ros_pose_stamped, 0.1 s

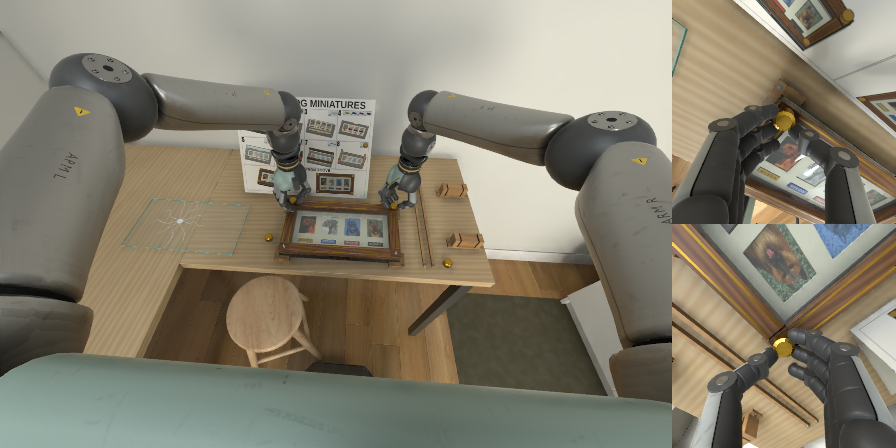R 646 -144 55, 2 3 -100, 59 81 4, 14, tips 0 -16 144, 23 13 146, 0 16 147, -23 11 144. L 627 170 56, -2 2 -100, 53 -85 -3, 11, tips 0 14 144, 23 -15 147, 0 -15 146, -23 -11 145. Base. Head 4 54. Camera 129 5 655, 58 4 -82, 7 -100 0
right_pose: {position: {x: 0.6455, y: -0.1437, z: 0.0545}, orientation: {x: 0.310, y: 0.950, z: 0.018, w: 0.002}}
right_gripper: {position: 0.0137}
right_thumb: {thumb_x: 0.0000, thumb_y: -0.0157, thumb_z: 0.1441}
right_index: {index_x: 0.0230, index_y: 0.0133, index_z: 0.1457}
right_middle: {middle_x: 0.0000, middle_y: 0.0158, middle_z: 0.1469}
right_ring: {ring_x: -0.0230, ring_y: 0.0109, ring_z: 0.1445}
left_pose: {position: {x: 0.6275, y: 0.1697, z: 0.0559}, orientation: {x: -0.962, y: -0.273, z: 0.006, w: 0.014}}
left_gripper: {position: 0.0115}
left_thumb: {thumb_x: 0.0000, thumb_y: 0.0144, thumb_z: 0.1441}
left_index: {index_x: 0.0230, index_y: -0.0152, index_z: 0.1471}
left_middle: {middle_x: 0.0000, middle_y: -0.0147, middle_z: 0.1460}
left_ring: {ring_x: -0.0230, ring_y: -0.0107, ring_z: 0.1450}
base: {forward: 0.0000, left: 0.0000, turn_left: 0.000}
head: {pan: 0.070, tilt: 0.951}

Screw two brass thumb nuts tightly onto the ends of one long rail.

right_pose: {position: {x: 0.6430, y: -0.1450, z: 0.0556}, orientation: {x: 0.527, y: 0.850, z: 0.016, w: 0.002}}
right_gripper: {position: 0.0001}
right_thumb: {thumb_x: 0.0000, thumb_y: -0.0097, thumb_z: 0.1421}
right_index: {index_x: 0.0230, index_y: 0.0113, index_z: 0.1447}
right_middle: {middle_x: 0.0000, middle_y: 0.0077, middle_z: 0.1439}
right_ring: {ring_x: -0.0230, ring_y: 0.0119, ring_z: 0.1445}
left_pose: {position: {x: 0.6264, y: 0.1745, z: 0.0570}, orientation: {x: -0.999, y: -0.037, z: 0.003, w: 0.015}}
left_gripper: {position: 0.0002}
left_thumb: {thumb_x: 0.0000, thumb_y: 0.0114, thumb_z: 0.1432}
left_index: {index_x: 0.0230, index_y: -0.0102, index_z: 0.1450}
left_middle: {middle_x: 0.0000, middle_y: -0.0127, middle_z: 0.1460}
left_ring: {ring_x: -0.0230, ring_y: -0.0127, ring_z: 0.1460}
base: {forward: 0.0001, left: 0.0000, turn_left: 0.000}
head: {pan: 0.068, tilt: 0.950}
